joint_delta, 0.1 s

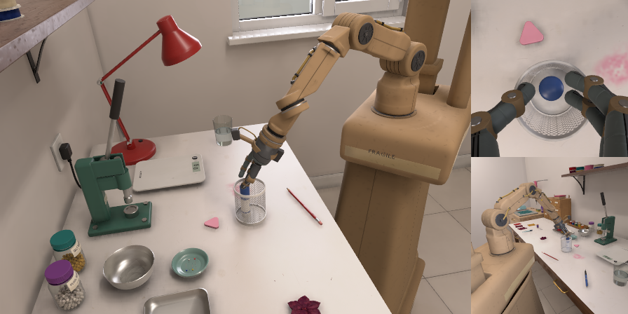R joints 21 57 78 -50 32 154, 473 -230 121, 25 -43 -87, -86 -52 0, 25, tips 0 -20 122, 10 20 123, -10 20 123. Torso joints 483. Camera 1070 206 631, -68 -52 -51, -58 81 -6

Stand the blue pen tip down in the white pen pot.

R500477507515516474501t500500500i500500500m500500500
